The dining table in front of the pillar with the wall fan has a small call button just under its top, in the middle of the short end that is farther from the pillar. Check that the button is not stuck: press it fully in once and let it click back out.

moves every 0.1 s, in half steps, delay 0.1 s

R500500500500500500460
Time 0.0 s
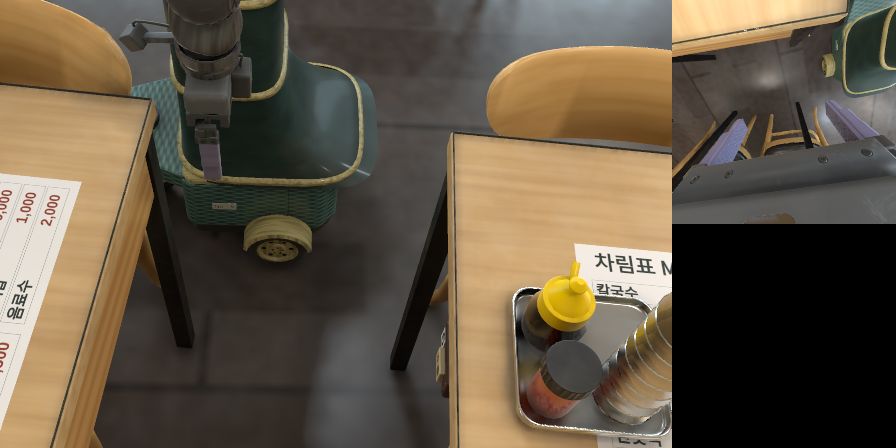C557 R473683398499600499499501600110e498587462

R508504498501494498460
R519512495504486497460
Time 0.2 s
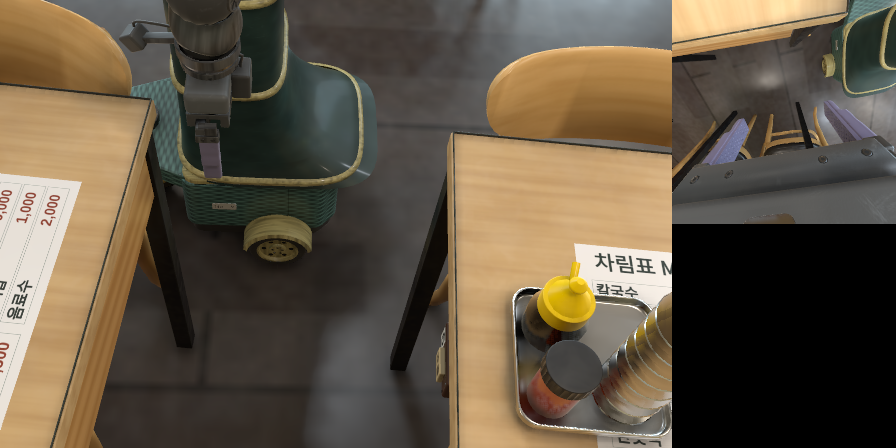C557 R473683398499600499499501600095e498587462

R529524477501476498460
R536536456495466502460
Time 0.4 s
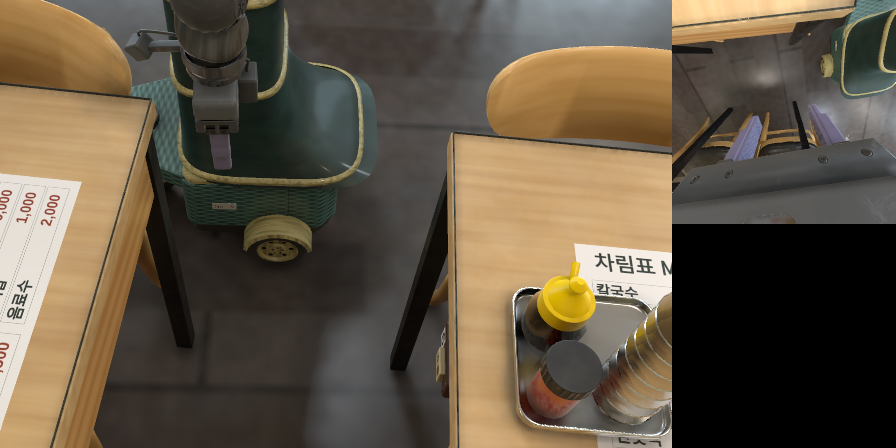C557 R476685396500600501492499600056e498588461

R546540434482462499460
R557536415469466494474
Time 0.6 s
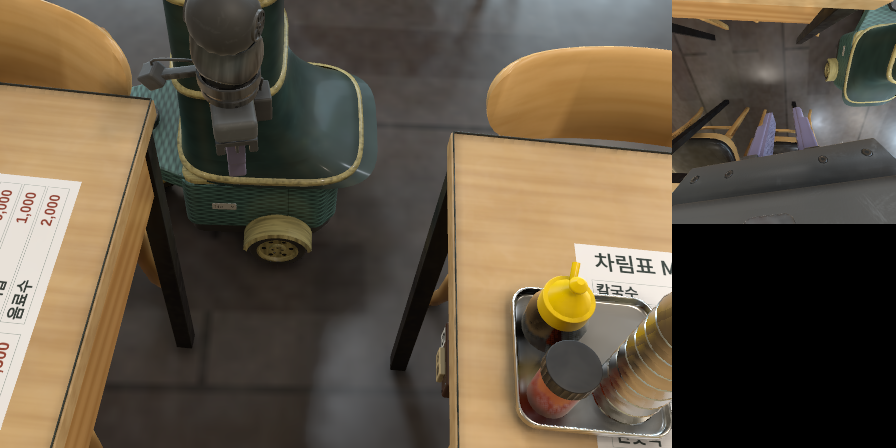C557 R480690390500600497478503597015e498591458

R567528409462472486500
R579520411463476477500
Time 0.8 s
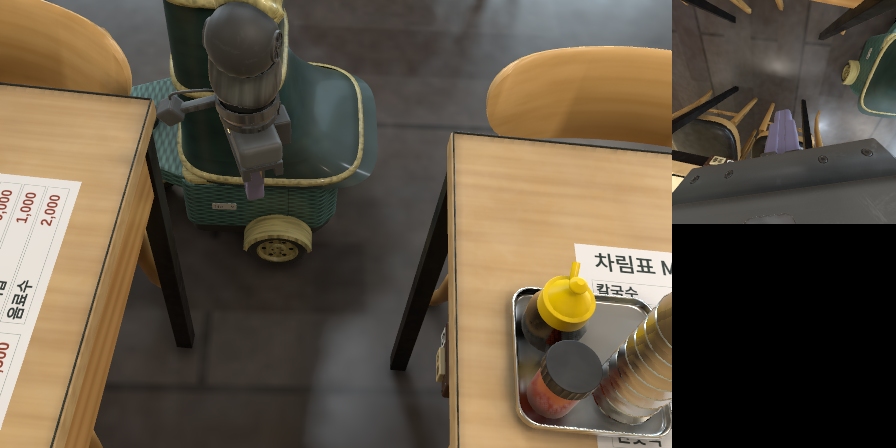C557 R487694381505599485466516593000e498594455

R589512419464478471500
R596506427465480464500
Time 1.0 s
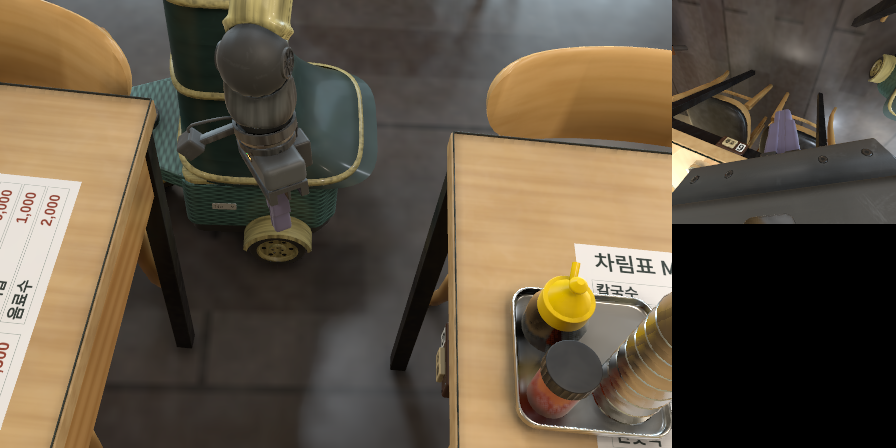C557 R497696371516595473460531586000e495597453

R602500436470482460500
R605496439474484456500
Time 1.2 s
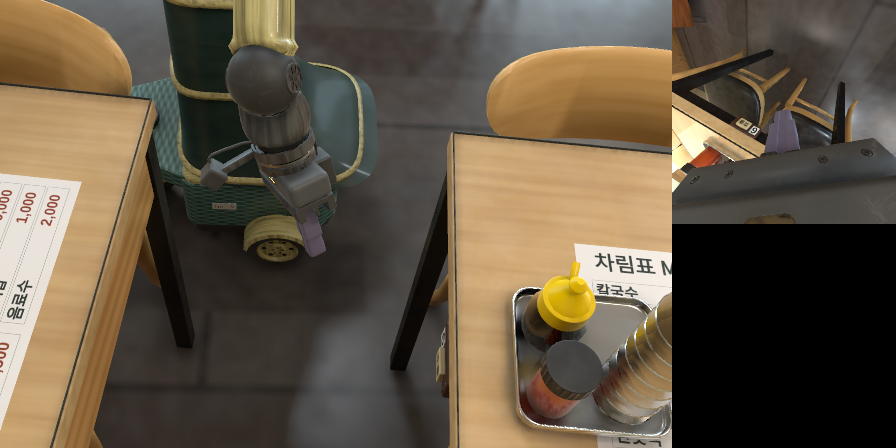C557 R508697364531588464459547578000e489600450

R598498447479486461500
R579502457485490469500
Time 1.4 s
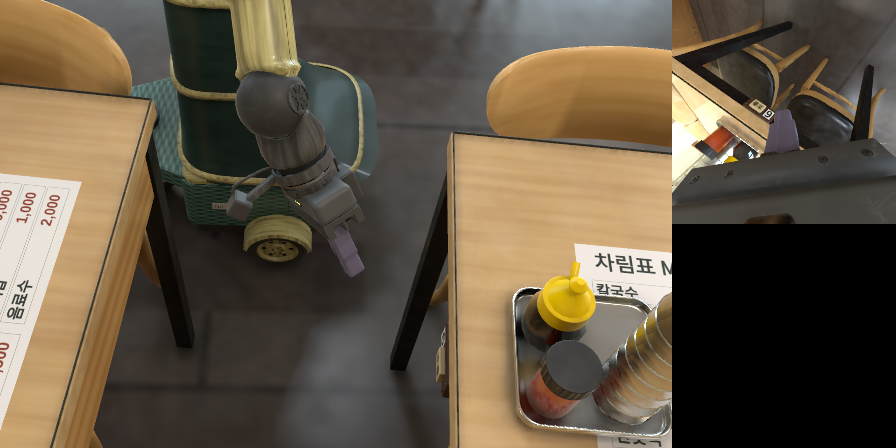C557 R519697357546579459463559572000e483606447

R557506468491494479500
R533508477495498488500
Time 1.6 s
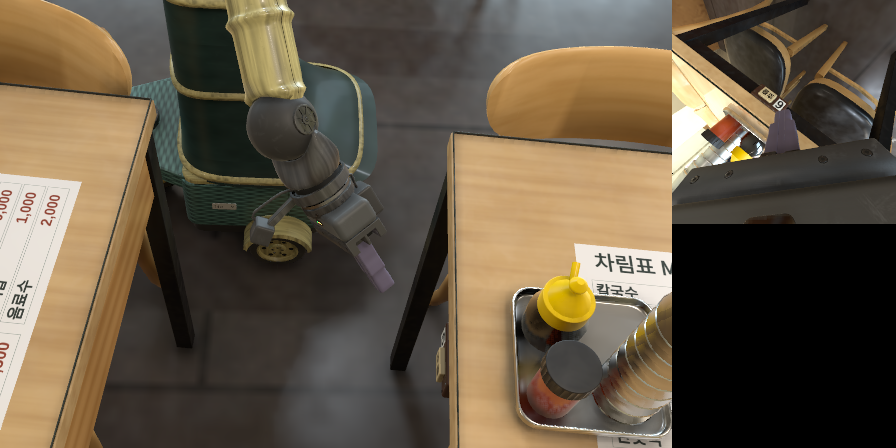C557 R527697353555572458466565568000e479613444

R518506487
R509504496
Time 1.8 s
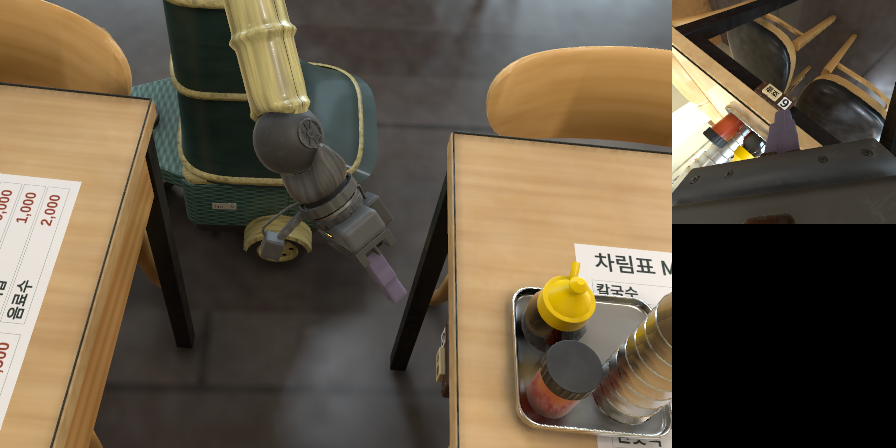C557 R530698351557570457468567567000e478617441

hold
R500500500
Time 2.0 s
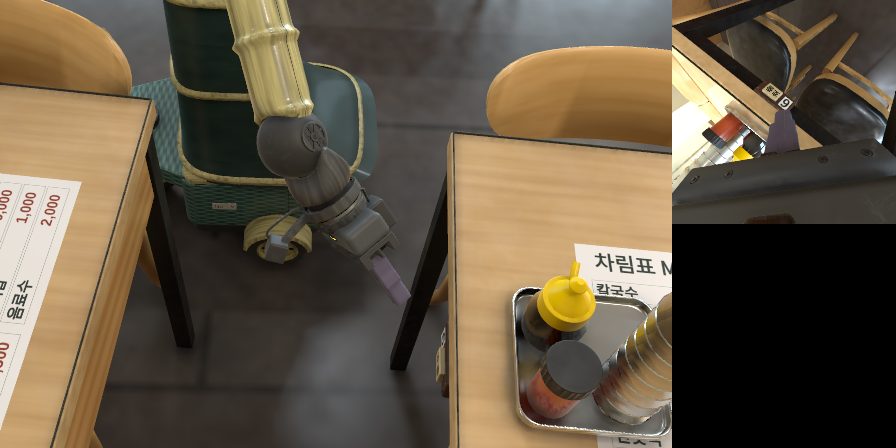C557 R531699351558570457468567567000e479618441

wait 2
R499502497
R503514486
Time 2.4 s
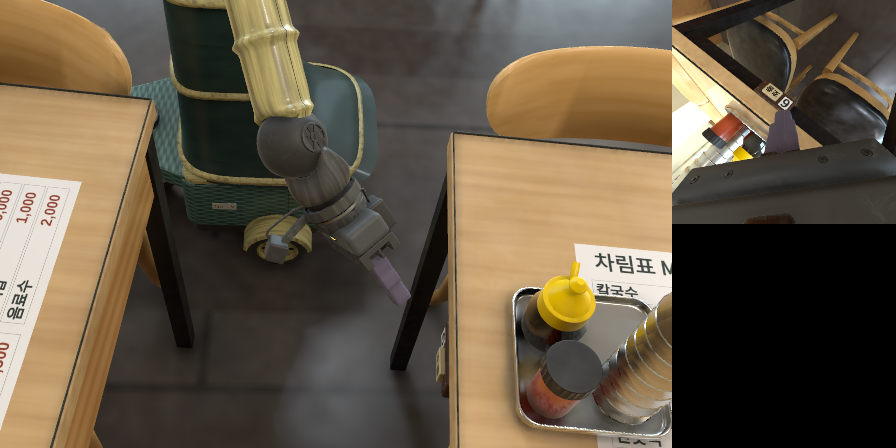C557 R531699351558570457468567567000e479618441

R511528472
R518542460
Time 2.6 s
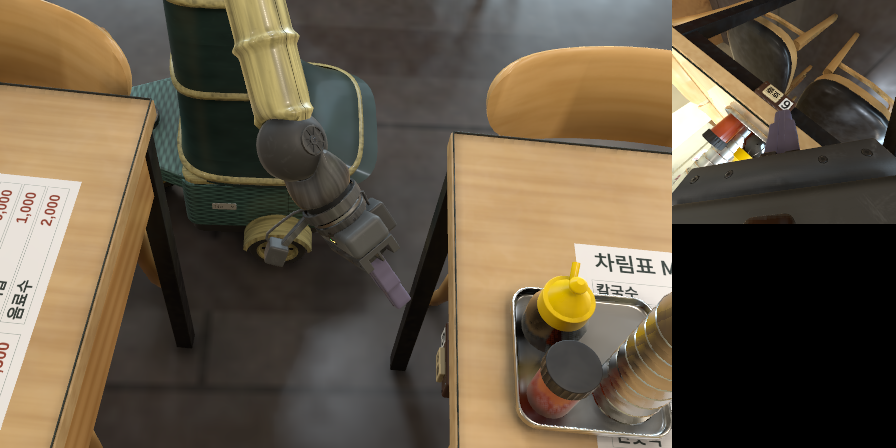C557 R531700349558569457468568566000e479620440

R520548452
R521544454
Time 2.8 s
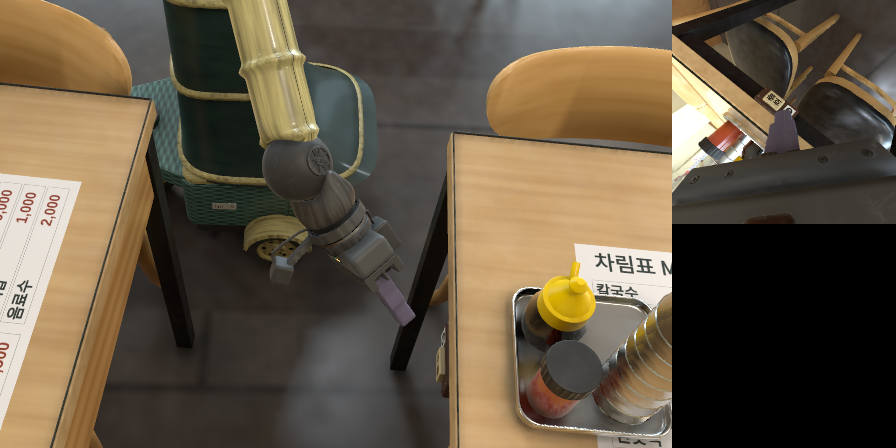C557 R533704345558570457468567567000e482626436

R520536463
R519524474
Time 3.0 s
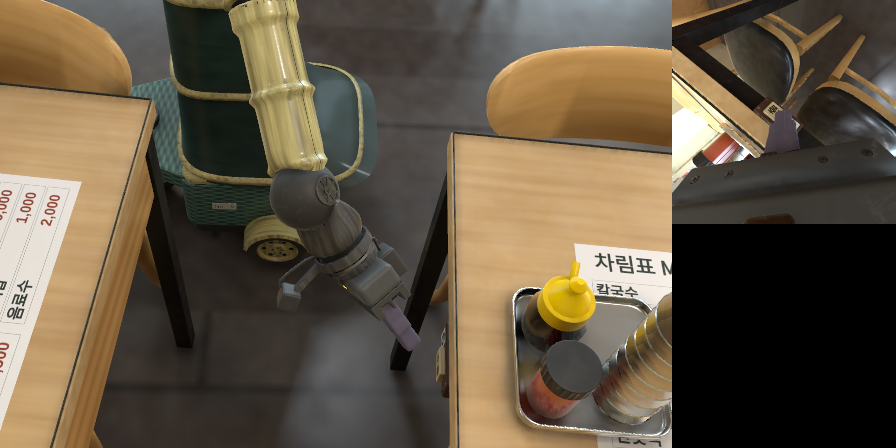C557 R536710340558570458468567567000e486633433

R517516482
R517508491
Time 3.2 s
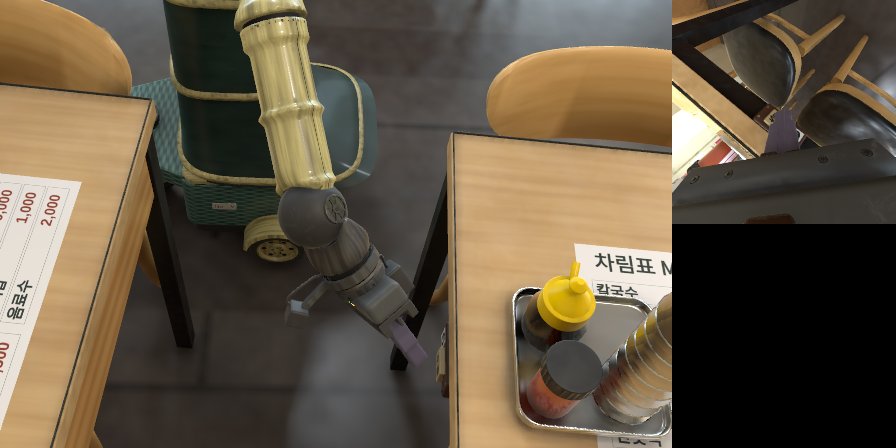C557 R538713337558570457468567567000e489638431

R516502495
R517498498
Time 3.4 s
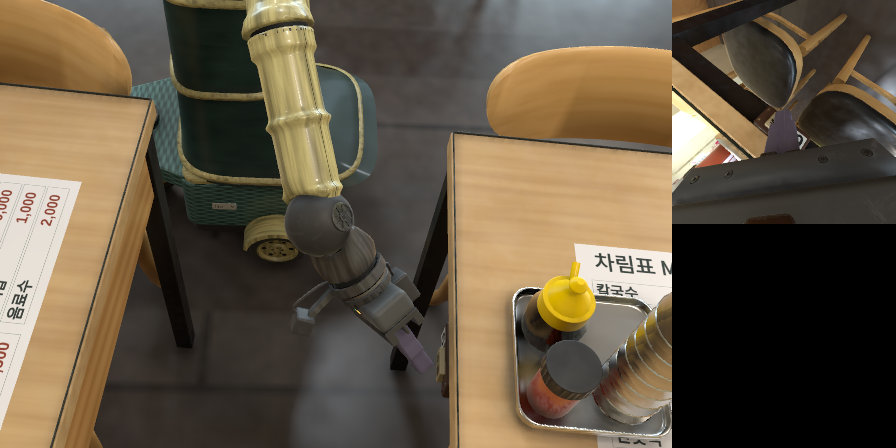C557 R540714335558570457468567567000e491640430

R516498500
hold
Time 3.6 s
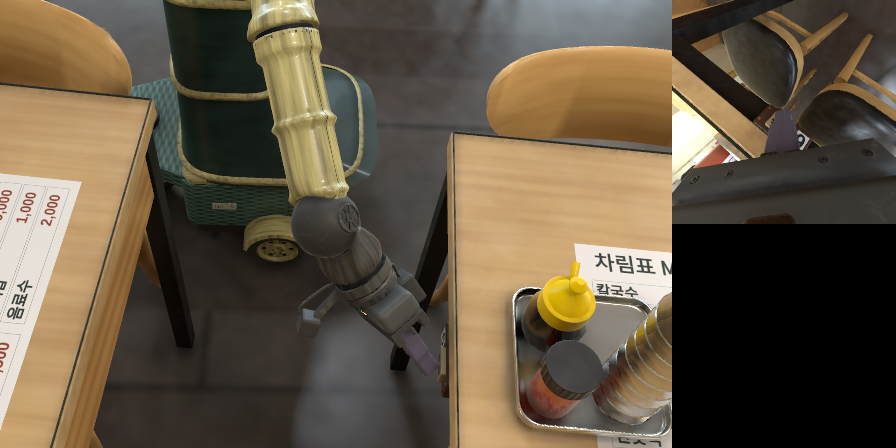C557 R541714335558570457468567567000e492640430

hold
hold
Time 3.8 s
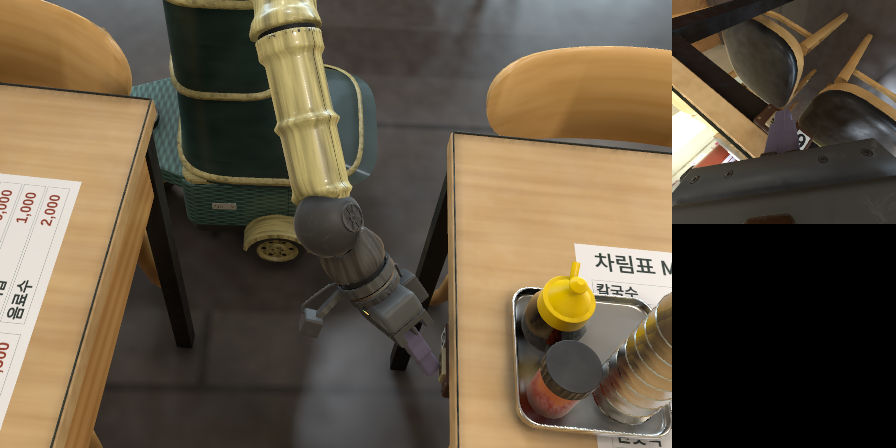C557 R542714335557570457468567567000e493640430

R495498502e499496502
R479494504
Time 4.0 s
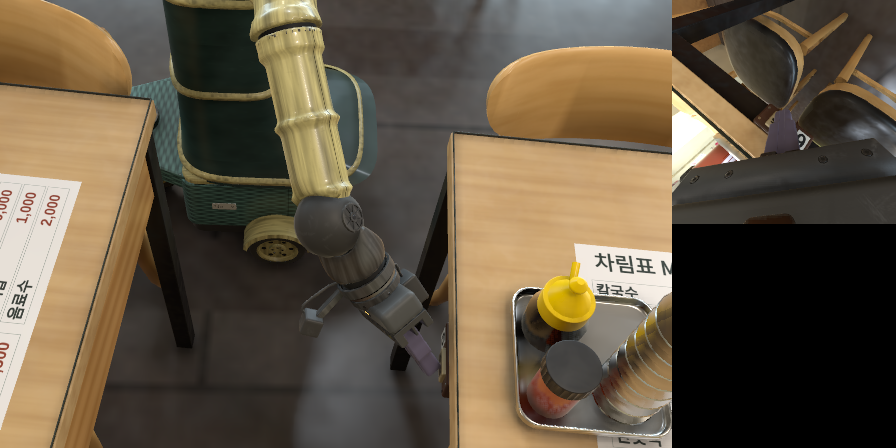C557 R541714335557570457468567567000e493639430

R456486512
R440476517
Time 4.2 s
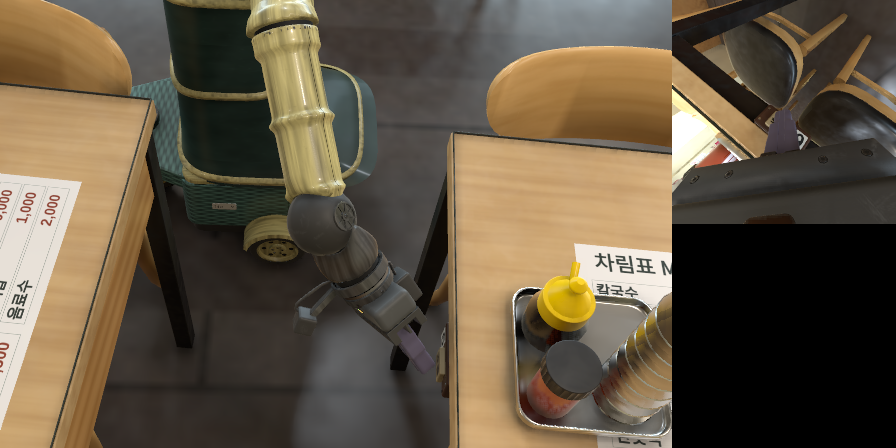C557 R539713336558570457468567567000e492639430

R440468521
R447464525
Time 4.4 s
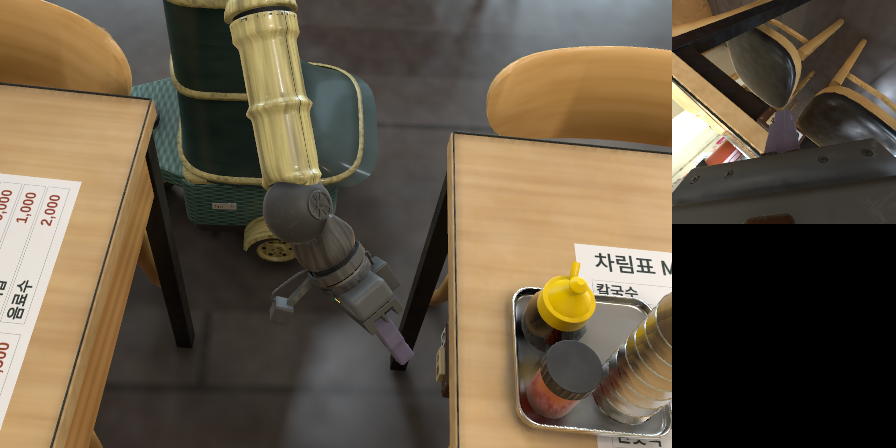C557 R531710338557570457468568567000e487635432

R459468520
R473478512
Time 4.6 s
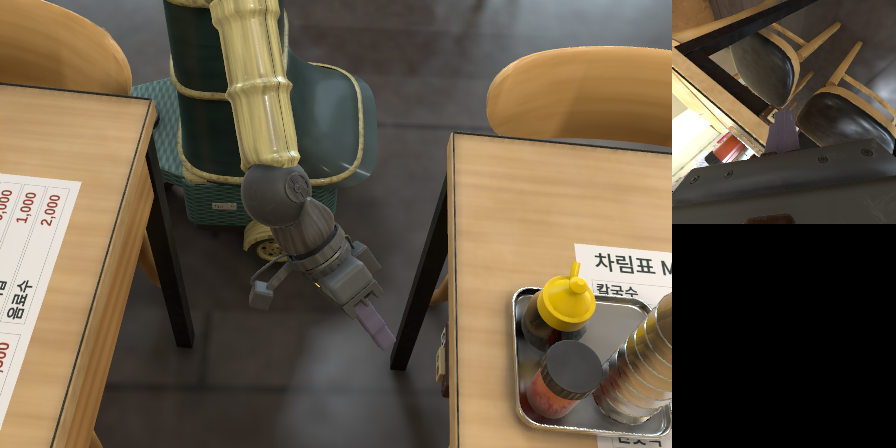C557 R526706341557569457468568566000e482631434

R489490508
hold
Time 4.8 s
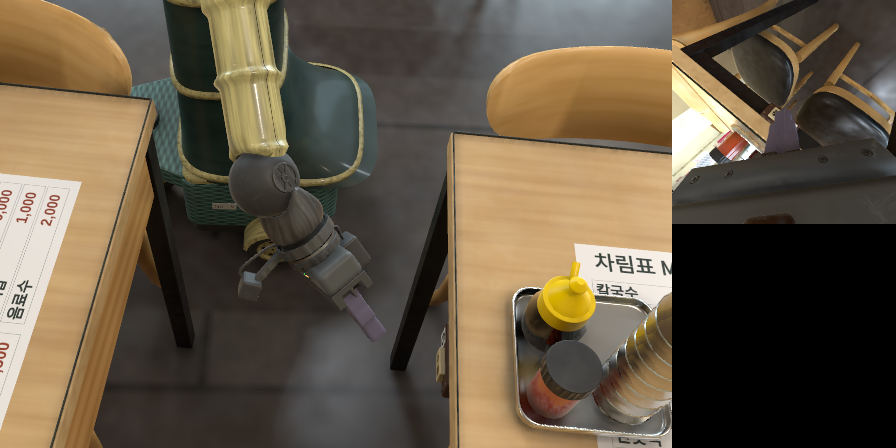C557 R524704342558570457468567567000e479628436

hold
hold
R500500500500500500540
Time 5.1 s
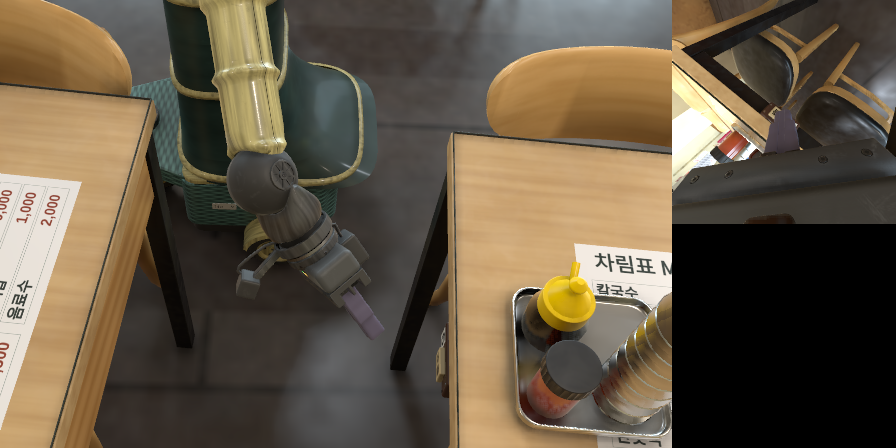C557 R523704342558570457468567567000e479628436

R500500500500500500540
R500500500500500500540
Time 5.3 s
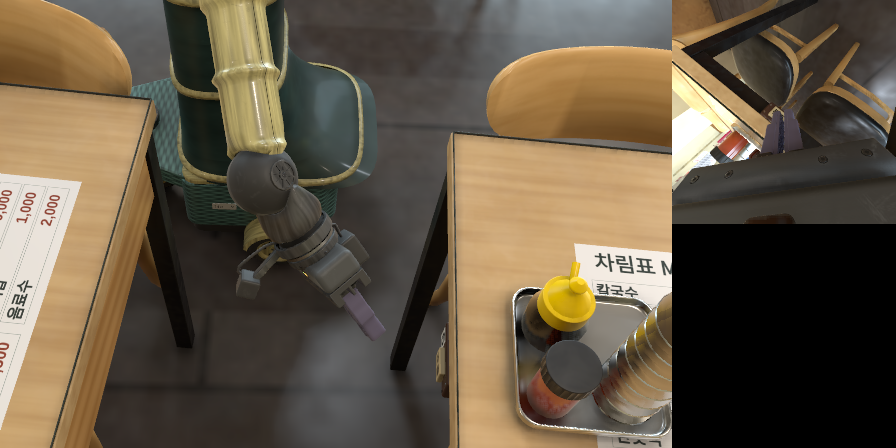C557 R523704342558570457468567567015e479628436

R500500500500500500540
R500500500500500500540
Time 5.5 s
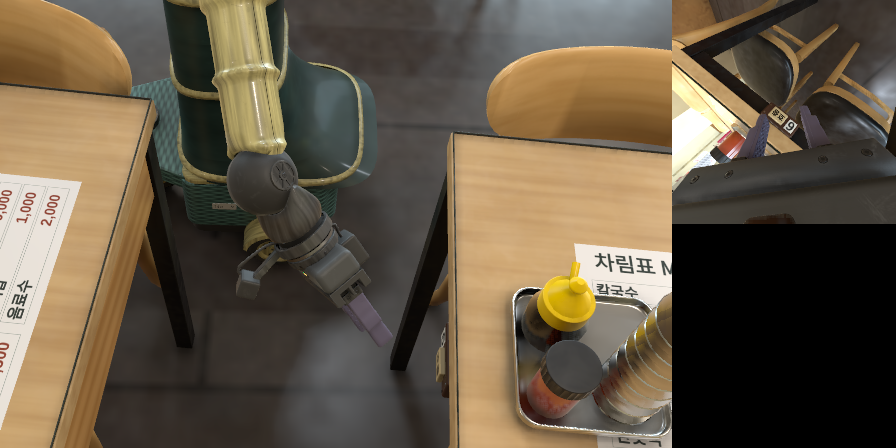C557 R523704342558570457468567567054e479628436

R500500500500500500540
R500498500500500500526
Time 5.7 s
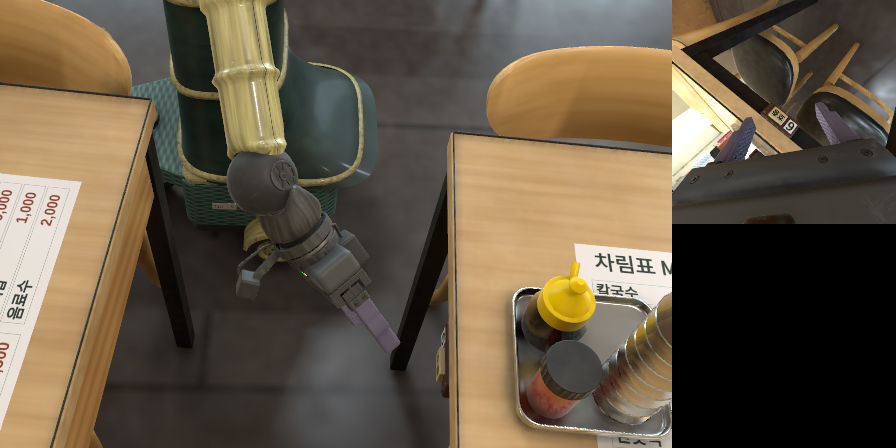C557 R523704342558570457468567567095e479628436

hold
hold
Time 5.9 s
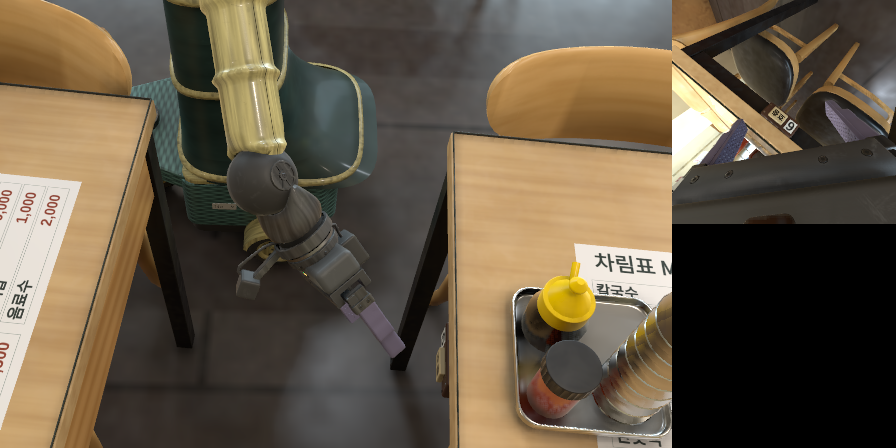C557 R523704342558570457468567567110e479628436

R500500500
hold
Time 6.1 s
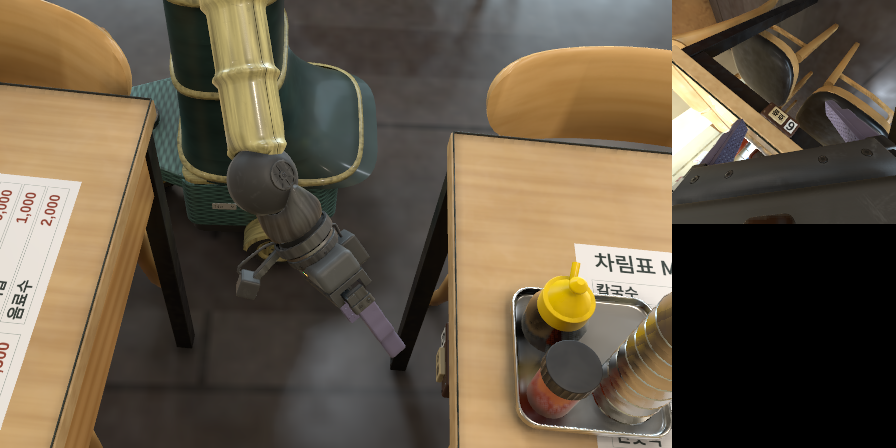C557 R523704342558570457468567567110e479628436

hold
hold
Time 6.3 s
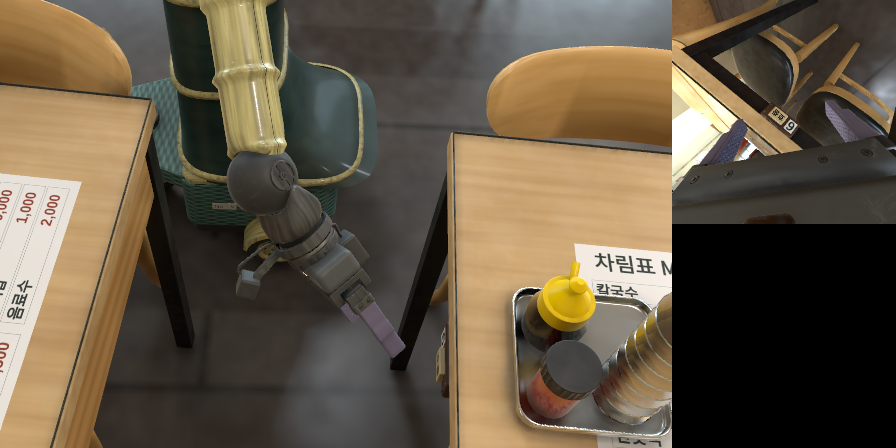C557 R523704342558570457468567567110e479628436

hold
hold
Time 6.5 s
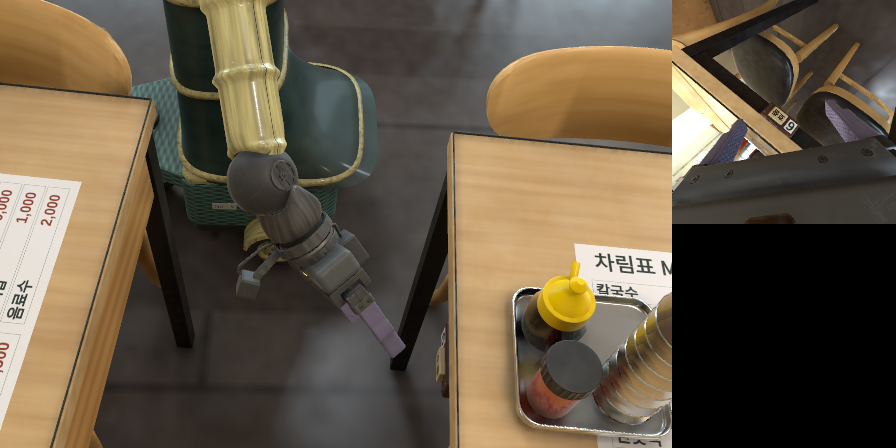C557 R523704342558570457468567567110e479628436

hold
hold
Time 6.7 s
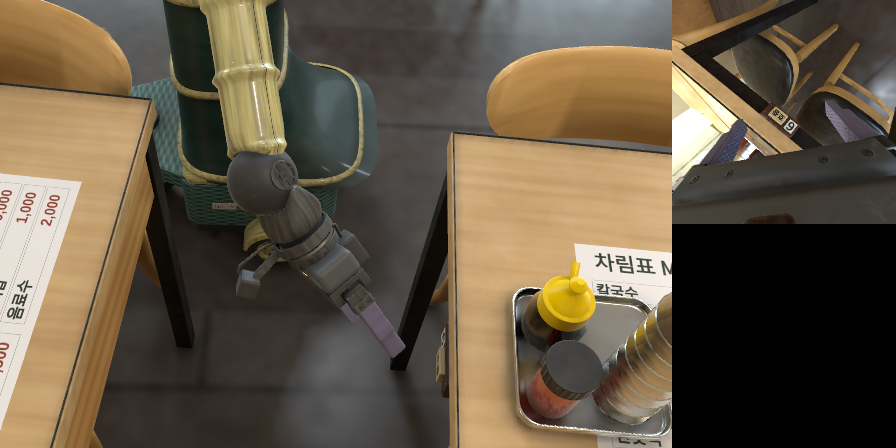C557 R523704342558570457468567567110e479628436

done
